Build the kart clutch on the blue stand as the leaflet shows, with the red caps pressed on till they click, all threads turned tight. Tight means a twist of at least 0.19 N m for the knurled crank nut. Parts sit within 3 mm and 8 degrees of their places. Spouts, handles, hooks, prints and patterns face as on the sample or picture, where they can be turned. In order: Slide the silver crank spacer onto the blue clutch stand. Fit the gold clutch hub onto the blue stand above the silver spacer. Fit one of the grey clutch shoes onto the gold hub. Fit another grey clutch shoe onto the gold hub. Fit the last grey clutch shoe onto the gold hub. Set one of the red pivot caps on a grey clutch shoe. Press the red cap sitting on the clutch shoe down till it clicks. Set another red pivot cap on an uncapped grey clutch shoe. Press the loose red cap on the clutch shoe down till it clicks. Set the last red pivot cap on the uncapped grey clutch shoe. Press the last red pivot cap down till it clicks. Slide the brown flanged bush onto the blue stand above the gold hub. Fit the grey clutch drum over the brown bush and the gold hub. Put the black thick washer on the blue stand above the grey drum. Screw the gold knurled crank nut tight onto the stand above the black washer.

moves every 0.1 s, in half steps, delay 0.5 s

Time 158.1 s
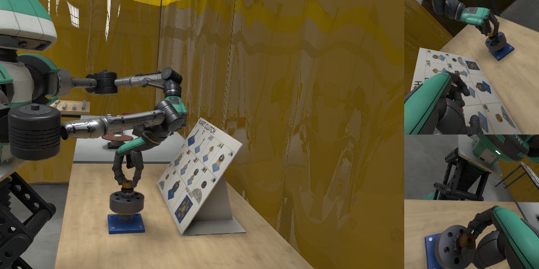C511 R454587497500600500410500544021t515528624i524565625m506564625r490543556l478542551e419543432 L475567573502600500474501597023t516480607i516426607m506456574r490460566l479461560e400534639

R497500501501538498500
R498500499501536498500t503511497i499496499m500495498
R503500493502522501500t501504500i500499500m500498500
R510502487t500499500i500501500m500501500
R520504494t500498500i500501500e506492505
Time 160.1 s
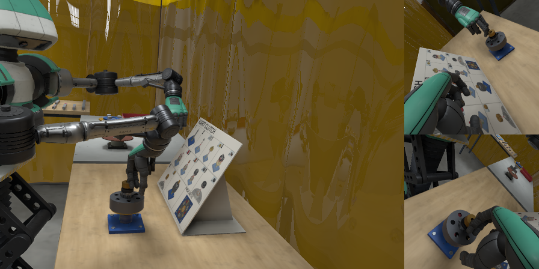C511 R461587488501600500446500584035t515521624i523570625m505571625r490540564l478540558e409542420 L475567573501600500474501597023t516480607i516426607m506456574r490460566l479461560e400534639

R491504535m501514504
R505502537m500511503e521496516
R518502532
R524500524m499500500
R527500519m499494499
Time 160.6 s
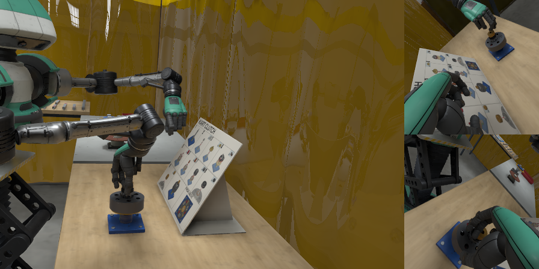C511 R452587487501600500445500584036t515521624i524573626m507569624r490540566l479539560e405543417 L474567573502600500474501597023t516480607i516426607m506456574r490460566l479461560e400534639

R528498515m499493498
R532498506
R535500496i500497499
R529500485
R520500474i500493499
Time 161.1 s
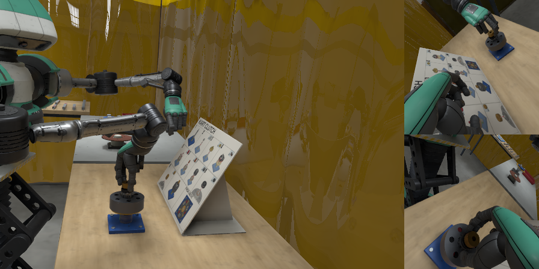C511 R455588496500600500444500583041t515521624i524574626m507580627r490540566l479539560e411543423 L475567573501600500474501597023t516480607i516426607m506456574r490460566l479461560e400535640

R507500466
R493502462i500491499
R479502464i501493499
R469500471i501498500
R466502478i501502501
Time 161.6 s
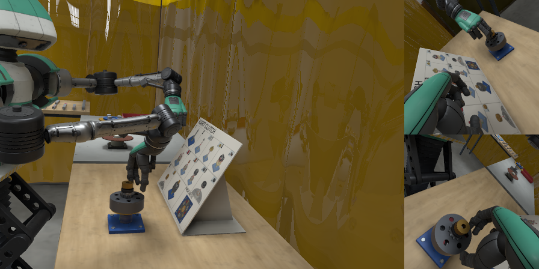C511 R463588496500600500445500583041t515520624i524578626m506574625r490540566l479539560e415543426 L475567574502600500474501597023t516480607i516426607m506456574r490460566l479461560e400535639

R464504484i501504501
R459506493i500504501
R459506503m502509503
R466506517i500502500m502512504
R474506528m501513504e500496500
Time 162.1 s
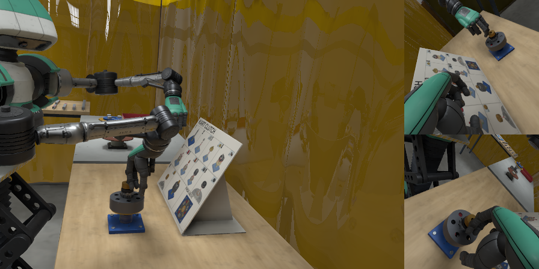C511 R461587488501600500445500584034t515520624i523568624m505571624r490540566l479539560e409543420 L475567573501600500474501597023t516480607i516426607m506456574r490460566l479461560e400534639

R490504537m501513504
R502502538m500511502
R516502532
R522500525m499502500
R511498520m499495499
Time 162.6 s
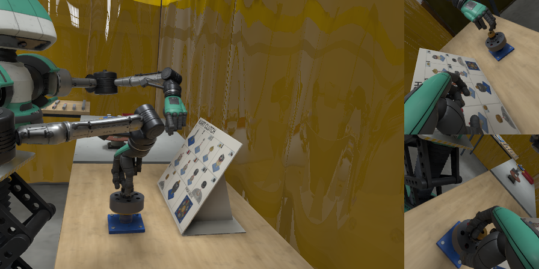C511 R452588487501600500445500583035t515521624i524573625m507569624r490540566l479539560e405542417 L474567573502600500474501597023t516480607i516426607m506456574r490460566l479461560e400534639

R496498518m499493499
R493496510
R497498503
hold
hold
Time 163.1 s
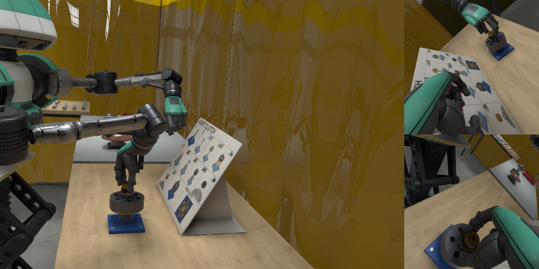C511 R455588496500600500444500583041t515521624i524573625m507580627r490540566l479539560e411543422 L475568573501600500474501597023t516480607i516426607m506456574r490460566l479461560e400534639

R503502493
R508502486
R518500495
R527500508
R534500507
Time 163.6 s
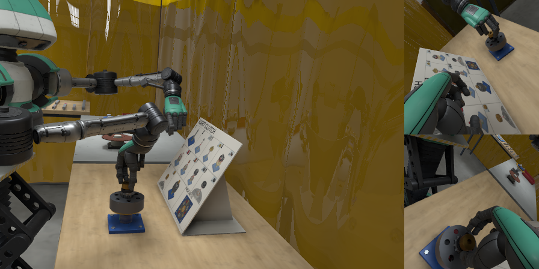C511 R454588497500600500444500583038t515520624i524573625m506574626r490540566l479539560e411543422 L475567573502600500474501597023t516480607i516426607m506456574r490460566l479461560e400534639

R534500498i499497500
R529500485i499494500
R521500472i499493499
R509500465i499491499e492492490
R495500463i500491499e486492483
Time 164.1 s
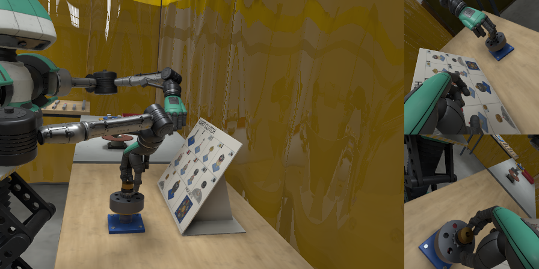C511 R459588497500600500444500583040t515520624i525578626m506574626r490540566l479539560e414544425 L474567573502600500474501597023t516480607i516426607m506456574r490460566l479461560e400534639

R480500467e477492474
R470500473e473496472
R468500479i501502500
R464502484i501504500m501501500
R459504493i501504500m502505501
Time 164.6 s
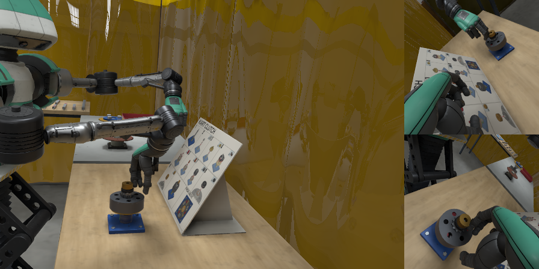C511 R464588491501600500445500584037t515520624i522570625m506574626r490540566l479539560e413543424 L475568573501600500474501597023t516480607i516426607m506456574r490460566l479461560e400534639

R461504504m502508502
R466504517i500502501m502510503
R476504529m501512503
R491504535m500511502
R504502535
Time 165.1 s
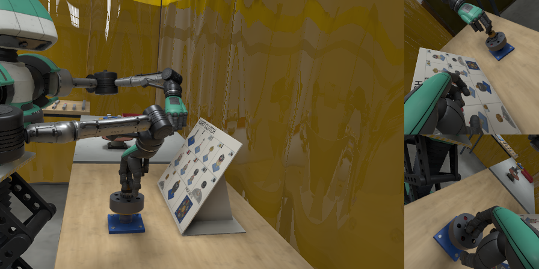C511 R457587486501600500445500584033t515521624i524571625m506566623r490540566l479539560e407542418 L475567573501600500474501597023t516480607i516426607m506456574r490460566l479461560e400534639

R516500532m499505501
R522498525m499499500
R511500520m499495500
R496500518
Rm500496499
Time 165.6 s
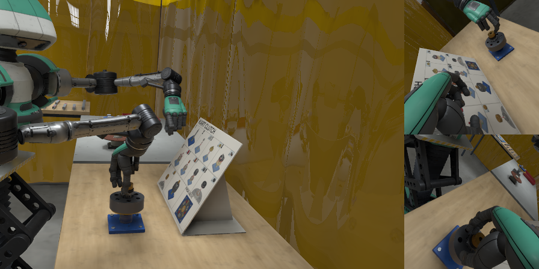C511 R452588492501600500444500583040t515521624i524573626m507578626r490540566l479539560e407543419 L474567573502600500474501597023t516480607i516426607m506456574r490460566l479461560e400534639

R497498503
hold
R500500500
R501500498
R503500493
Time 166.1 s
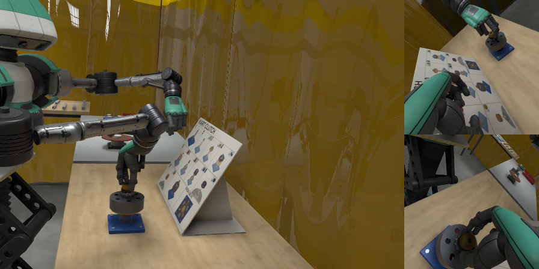C511 R454588497500600500444500583038t515520624i524573626m506574626r490540566l479539560e411543422 L475567573502600500474501597023t516480607i516426607m506456574r490460566l479461560e400534639

R509500489
R520500496
R527498508
R532498506
R534500498i499497499e515494516
R529500485i499495499
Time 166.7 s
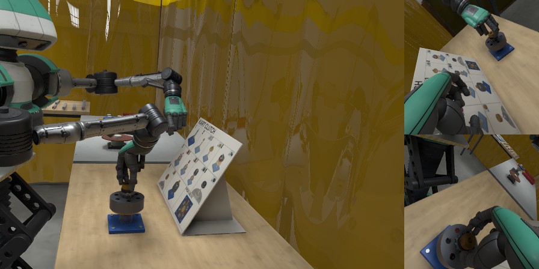C511 R455588496500600500445500583038t515520624i524573626m506573625r490540566l479539560e411543422 L475567573502600500474501597023t516480607i516426607m506456574r490460566l479461560e400534639

R521500472i499494498
R514500465i500493499
R504500462i500494499
R486500463
R470500469i501500500
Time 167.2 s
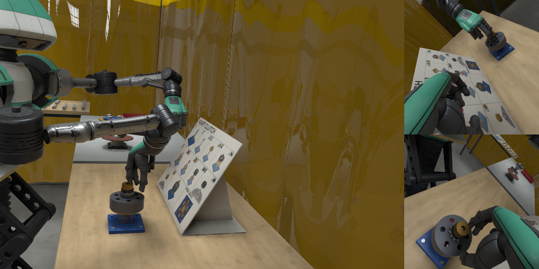C511 R463588496500600500445500583040t515520624i524578626m506573625r490540566l479539560e415543426 L475567573502600500474501597023t516480607i516426607m506456574r490460566l479461560e400534639

R462498476i500502501
R460500482i500503501
R458502492
R457502507m501504501
R463502523m501505502
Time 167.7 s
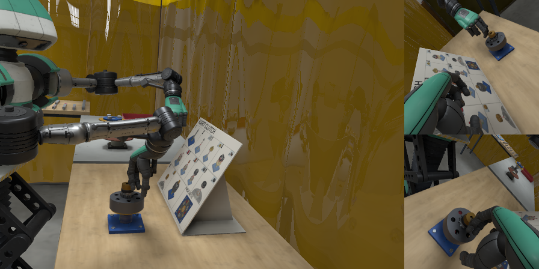C511 R462588487501600500445500583036t515520624i523570625m506573625r490540566l479539560e411543422 L475567573501600500474501597023t516480607i516426607m506456574r490460566l479461560e400534639

R473500532m500502501
R489500539m499500500e510496507
R503500541
R517498541m500499500
R524500535
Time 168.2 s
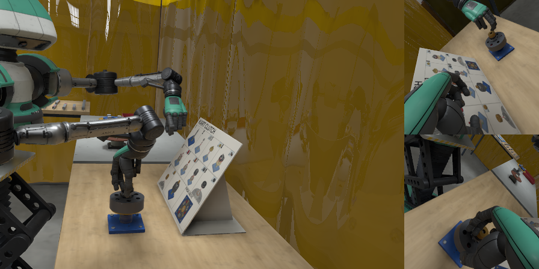C511 R452588487501600500445501583038t515520624i523573625m507574625r490540566l479539560e404543416 L475567573502600500474501597023t516480607i516426607m506456574r490460566l479461560e400534639

R518500519
hold
hold
hold
hold
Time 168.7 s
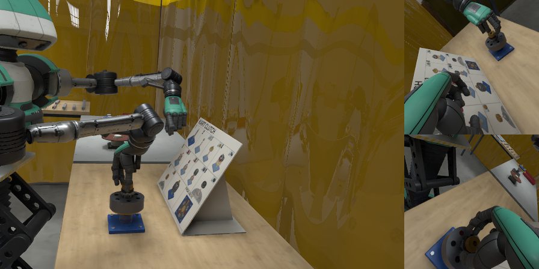C511 R453588497500600500444500583038t515520624i523573625m506574626r490540566l479539560e410543421 L475567573502600500474501597023t516480607i516426607m506456574r490460566l479461560e400534639

Rt500503500i500497500m500496500
Rt500505500i500495500m500494500
Ri500495500m500494500
Rt500504500i500495500m500494500
Rt500499500i500495500m500494500
Ri500495500m500494500
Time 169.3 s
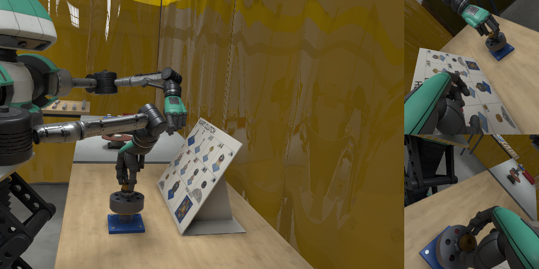C511 R454588497500600500444500583037t515521624i523573625m506573626r490540566l479539560e411543422 L475567573502600500474501597023t516480607i516426607m506456574r490460566l479461560e400534639

Ri500494500m500499499
Rt500501500i500499500m500498499
Rt501515497i499493498m500492497r500500498l500500498
Rt502527492i498488495m499486494r500500497l500500497
Rt502524493m499488495l501500497
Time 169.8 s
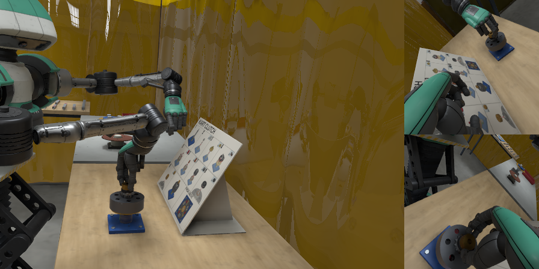C511 R454588497500600500444500583026t515524624i523565626m506565626r490540566l479539560e411543422 L475567573502600500474501597023t516480607i516426607m506456574r490460566l479461560e400535639

R500500500t502526491i498487495m499486493r500500497l501500497
R500500500m500486494r500500497
R500500500500506500500r500500497l500500497
R500500500500514500500t502525492m499486494r500500497
R500500500500526500500
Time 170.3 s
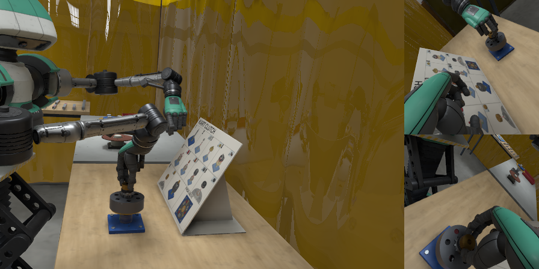C511 R454588497500600500444500583022t515526624i523563625m506563625r490540564l479539558e411543422 L475567573502600500474501597023t516480607i516426607m506456574r490460566l479461560e400535639

R500500500500538500500i498488496r500501497l500501498
R500500500501542498500t503529490i498486495m499484493
R501500498501544498500t503525492i498488496m500486494
R501500498502544501500t503527491m500485494r499501498l500501499
R503500499502544501500m500485493
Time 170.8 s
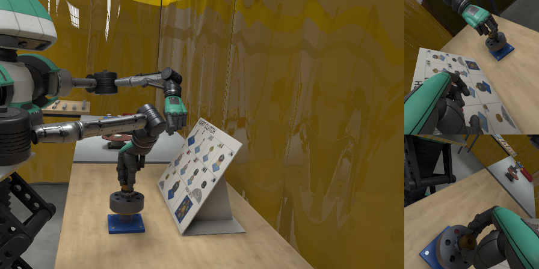C511 R454588497500600500451500587021t515526624i524562625m506563625r491540560l479539554e409543420 L475567573502600500474501597023t516480607i516426607m506456574r490460566l479461560e400534639

R501500498500544500500t505530489i498486495m499483492r499501499l500501499
R501500498500544500500t506534487i497484494m498481491r500502499l500501499e473484481
R501500498500544500500t507535486m498480490
R503500499500546500500m498479490
R503500499500546500500
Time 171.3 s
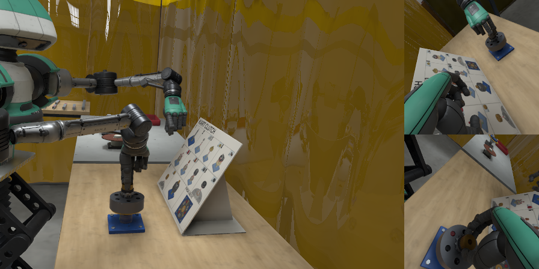C511 R454588498500600500488500599021t513526624i524562625m507563626r490541557l479541552e401542414 L475567573502600500474501597023t516480607i516426607m506456574r490460566l479461560e400535639

R503500499500544500500t510535485
R503500497500544500500
R503500497500544500500
R502500496498534499500
R502500496498522499500t512535485i498485494m498479489
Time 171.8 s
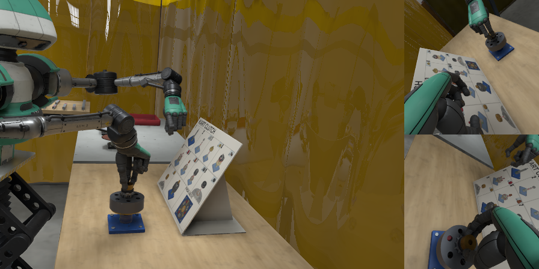C511 R454589498500600500529500596020t511527624i523561625m507563626r490543556l478542551e395539410 L474567573502600500474501597023t516480607i516426607m506456574r490460566l479461560e400534639

R502500496500518500500
R502500496500516500500
R501500498500498500500t514535485m501478489
hold
hold
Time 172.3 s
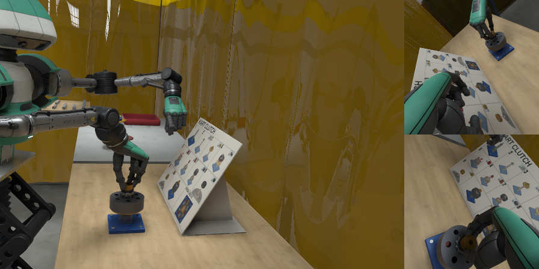C511 R454588498500600500560500580020t510527624i523561625m507564626r490543556l478542551e392539408 L475567573502600500474501597023t516480607i516426607m506456574r490460566l479461560e400534639

hold
Rt512535485m494478488
hold
R496500500500508500500t513536485m494477488
R496500500499518502500
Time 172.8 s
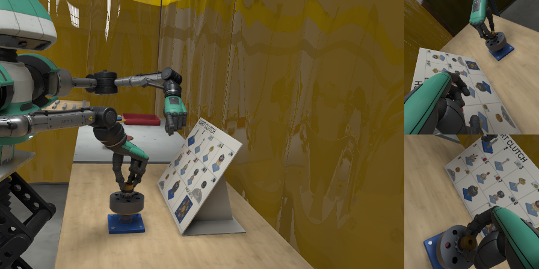C511 R454589498500600501563499578020t512527624i525561625m511563625r490543556l478542551e392539408 L475567573501600500474501597023t516480607i516426607m506456574r490460566l479461560e400534639

R496500500497524501500t514536484
R496500498497524501500
R497500497500516500500
R497500497500508500500t518535484
hold
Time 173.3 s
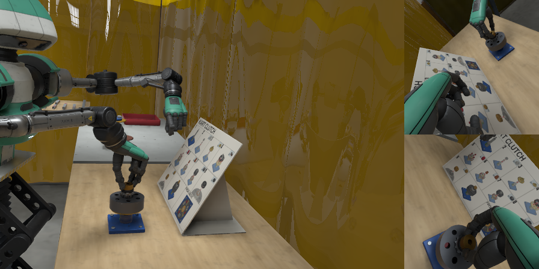C511 R454589498500600501567499574020t511527624i525560625m509564626r490543556l478542551e392539408 L475567573501600500474501597023t516480607i516426607m506456574r490460566l479461560e400534639

hold
Rt512520494i498492497m498486494
R496498498t501502500i500499500m500498500
Rt499499500i500501500m500501500
R496500498t500498500i500501500m500501500
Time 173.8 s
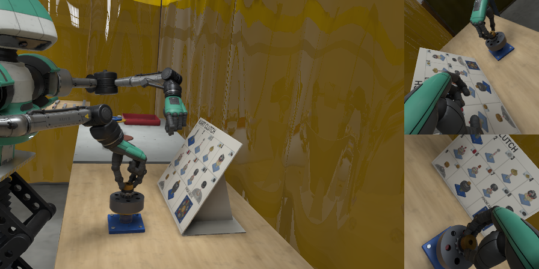C511 R454589498500600500575499567019t510528623i525560625m508565626r490543556l478542551e392539408 L475567573501600500474501597023t516480607i516426607m506456574r490460566l479461560e400534639

Ri499501499m500501499
Rt501498500i499502500m500501500
R501498498t502493500i500509500m499506499r500499502l500499501
R501494498t503493500i500512500m499508499r500498506l501498505
R500486496t503496501i499511500m498506499r500498504l500499504
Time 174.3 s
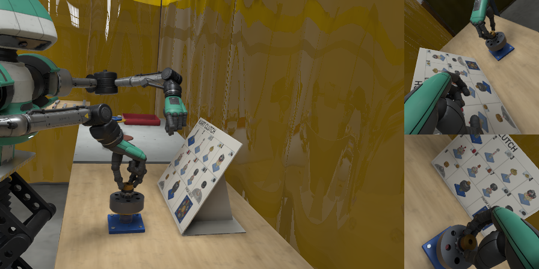C511 R454588498500600500575500566024t509526624i525563625m509567626r490543556l478542551e392539408 L475567573502600500474501597023t516480607i516426607m506456574r490460566l479461560e400534639

R500476489t503499501i499504500m499502500r500497504l500500504
R502470470i499499500m499499500r500498504l500499504
R503470449500498500500l501499504
R504476427499496502500
R505484410r500500502
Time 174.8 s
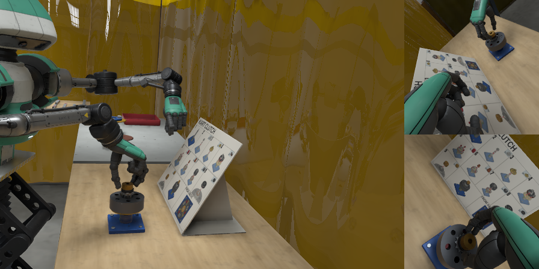C511 R453587497500600500575500566041t513519624i525575625m507575625r490541560l478540554e391539408 L475567573502600500474501597023t516480607i516426607m506456574r490460566l479461560e400534639

R506492404500496500500l500500501
R508498405r500501501
R508502405500498500500r500501501
R508506405500496500500
R506508408
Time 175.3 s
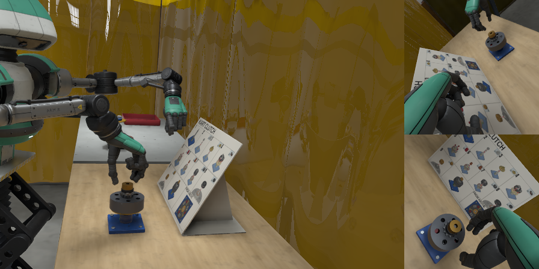C511 R455581482500600500574501567040t515519625i524574625m506575625r490539565l479539559e380535403 L475567573502600500474501597023t516480607i516426607m506456574r490460566l479461560e400534639

R506512415
R503514429497498501500
R503516444
R503518464500498500500
R502518481
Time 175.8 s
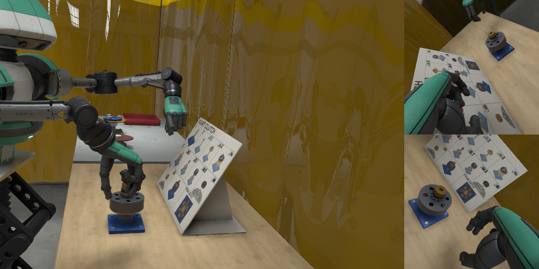C511 R457581456500600500572500569040t515519625i524574625m506575625r490540566l478539560e366531401 L475567573502600500474501597023t516480607i516426607m506456574r490460566l479461560e400534639

R500510491
hold
R500500500
hold
hold
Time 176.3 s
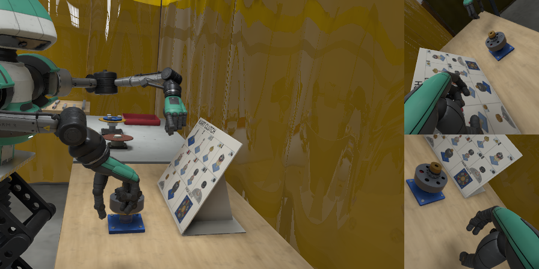C511 R458586443500600500571500570040t515519625i524574625m506575625r490540566l478539560e363531401 L475567573502600500474501597023t516480607i516426607m506456574r490460566l479461560e400534639

hold
hold
hold
hold
hold
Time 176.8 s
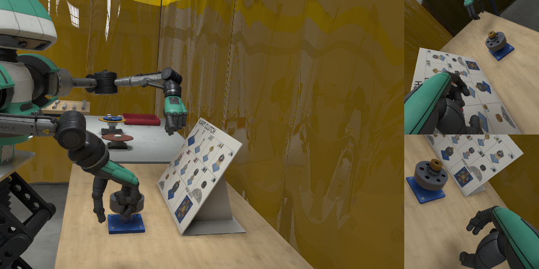C511 R458587443500600500571500570040t515519625i524574625m506574625r490540566l478539560e363531401 L475567573502600500474501597023t516480607i516426607m506456574r490460566l479461560e400534639

hold
hold
hold
hold
hold
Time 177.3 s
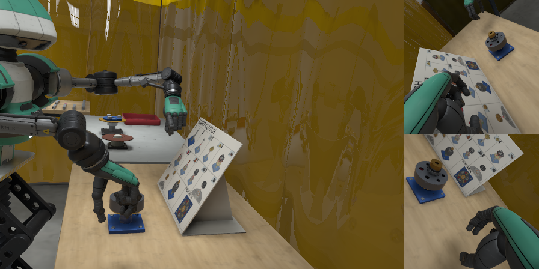C511 R458587443500600500571500570040t515519625i524574625m506574625r490540566l478539560e363531401 L475567573502600500474501597023t516480607i516426607m506456574r490460566l479461560e400534639

done
